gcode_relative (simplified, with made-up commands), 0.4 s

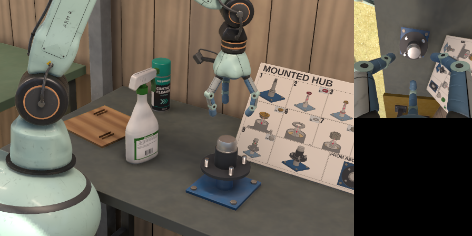R 291 -325 244, 0 0 -100, 93 -37 -1, 85, tips 0 -50 146, 44 25 146, -44 26 146. Base. Camera -923 -937 856, 76 48 -43, 54 -84 2

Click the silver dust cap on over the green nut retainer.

M2
